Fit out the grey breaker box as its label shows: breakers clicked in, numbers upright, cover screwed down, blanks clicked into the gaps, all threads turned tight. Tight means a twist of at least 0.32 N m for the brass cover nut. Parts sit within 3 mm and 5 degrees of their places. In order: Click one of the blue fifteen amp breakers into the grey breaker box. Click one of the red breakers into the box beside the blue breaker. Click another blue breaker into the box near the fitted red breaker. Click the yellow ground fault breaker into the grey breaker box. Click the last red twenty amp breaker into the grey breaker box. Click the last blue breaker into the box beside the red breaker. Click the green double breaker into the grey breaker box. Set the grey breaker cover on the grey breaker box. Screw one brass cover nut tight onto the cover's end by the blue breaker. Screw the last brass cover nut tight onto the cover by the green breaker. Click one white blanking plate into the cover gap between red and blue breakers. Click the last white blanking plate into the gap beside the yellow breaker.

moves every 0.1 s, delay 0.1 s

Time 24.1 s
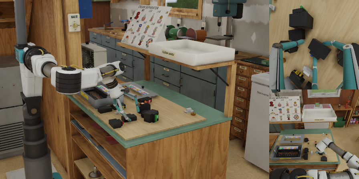C517 R496664656543588518418547467070t500455699i532523698m468523698e435587561

Ri494501500m506501500
R499497500t500503500i496498501m503498501
R499484500t500505500i501497501m499497501
R499468501499498500500t500505500i502498501m498498501
R499455504494490501500t500505500i502498500m498498500
R497452507488479503500t500504499i495496499m505496499
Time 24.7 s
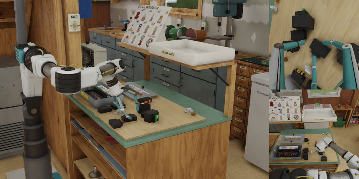C517 R496658656543589518419546465067t500461700i534521699m465521699e435587560

R497463511481465505500t500518496i476486494m524486494
R496477515477453508500t500501500i499499500m501499500
R495488517475444510500i506503502m494503502
R494494518475438511500t500492502
R494496518478435512500
